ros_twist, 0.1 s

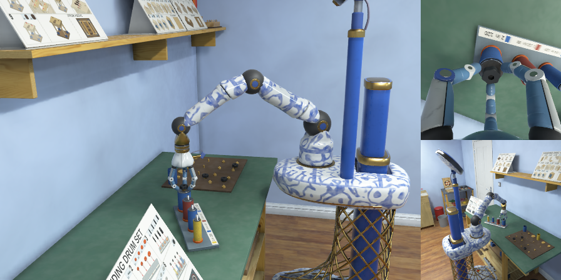R 572 236 120, 0 0 -100, -21 98 0, 40, tips 0 -28 146, 25 14 147, -25 14 146. Base. Camera 43 1728 772, 26 -93 -28, -97 -26 -3

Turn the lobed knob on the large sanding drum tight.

twist: {linear: {x: 0.004, y: 0.002, z: 0.009}, angular: {x: 0.00, y: 0.00, z: 2.19}}
gripper: {position: 0.040}
thumb: {thumb_x: 0.000, thumb_y: 0.000, thumb_z: 0.000}
index: {index_x: 0.000, index_y: 0.000, index_z: 0.000}
middle: {middle_x: 0.000, middle_y: 0.000, middle_z: 0.000}
cmd_vel: {linear: {x: 0.000, y: 0.000}, angular: {z: 0.00}}
